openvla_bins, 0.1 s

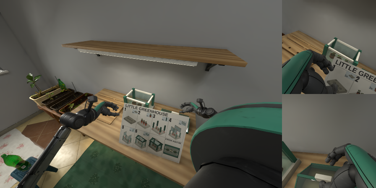R 322 120 746, -67 35 65, 43 -52 73, 44, tips 15 17 124, 24 76 126, 7 77 125, -10 40 66, -21 39 60. L -140 98 536, 72 36 60, 37 54 -76, 30, tips 15 -24 124, 24 -69 125, 6 -69 125, -10 -40 66, -22 -39 60. Base. Head -31 36. Camera 696, 0 -81 -58

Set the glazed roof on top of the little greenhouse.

126 133 134 128 127 127 119 128 128 128 128 128 128 128 128 128 128 128 128 128 128 128 128 128 128 128 128 128 80 128 128 128 128 128 128 128 128 128 128 128 128 128 128 128 128 128 128 128 128
